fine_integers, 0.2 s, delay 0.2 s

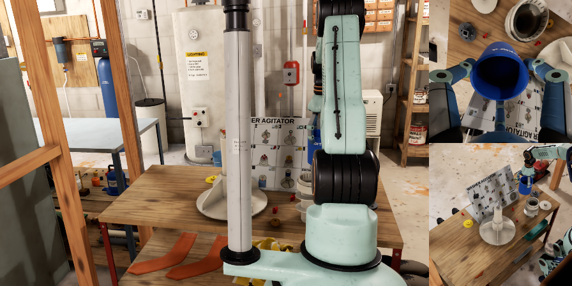R 472 36 985, 0 0 -100, 11 99 0, 91, tips 0 -55 147, 46 25 147, -46 25 147. Base. Camera -769 55 1409, 90 27 -33, 26 -96 -7
47214,3585,98451,1662,31334,-9,9112,0,-5535,14716,4611,2512,14698,-4632,2539,14691,0,0,0

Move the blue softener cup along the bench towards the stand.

39808,13122,100437,1654,31411,90,7629,0,-3437,14500,1504,926,13981,-1564,959,13993,-2,17,0
